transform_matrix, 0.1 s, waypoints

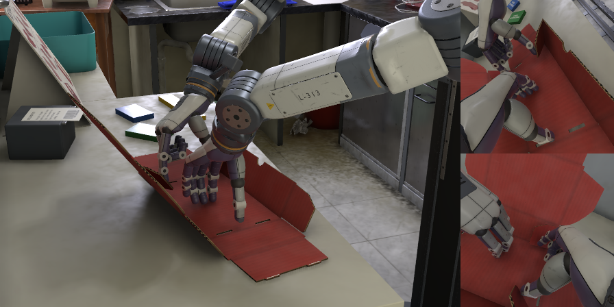R 507 -90 814, -1 39 -92, 100 2 0, 55, tips 14 -2 124, 15 94 126, 6 43 74, -10 40 66, -21 39 59. L 500 36 802, 1 10 -100, -6 99 10, 82, tips 15 2 125, 21 -95 125, 4 -95 125, -13 -96 121, -28 -97 106. Base. Camera 941 912 1311, -42 -82 -39, -89 46 0
right matrix: -0.020 1.000 -0.009 0.507 0.920 0.022 0.392 -0.090 0.392 -0.001 -0.920 0.814; gripper: 0.055; thumb: 0.014 -0.002 0.124; index: 0.015 0.094 0.126; middle: 0.006 0.043 0.074; ring: -0.010 0.040 0.066; little: -0.021 0.039 0.059
left matrix: -0.998 -0.059 0.009 0.500 -0.058 0.994 0.097 0.036 -0.015 0.097 -0.995 0.802; gripper: 0.082; thumb: 0.015 0.002 0.125; index: 0.021 -0.095 0.125; middle: 0.004 -0.095 0.125; ring: -0.013 -0.096 0.121; little: -0.028 -0.097 0.106
base: 0.000 0.000 0.000

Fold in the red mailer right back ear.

right matrix: -0.021 1.000 -0.013 0.514 0.924 0.024 0.382 -0.082 0.383 -0.004 -0.924 0.812; gripper: 0.056; thumb: 0.015 -0.002 0.124; index: 0.016 0.095 0.126; middle: 0.006 0.044 0.073; little: -0.021 0.039 0.058
left matrix: -0.998 -0.055 -0.009 0.498 -0.056 0.988 0.143 0.037 0.001 0.143 -0.990 0.789; gripper: 0.090; index: 0.022 -0.095 0.125; middle: 0.002 -0.111 0.125; ring: -0.013 -0.095 0.121; little: -0.028 -0.096 0.106
base: 0.000 -0.001 0.000
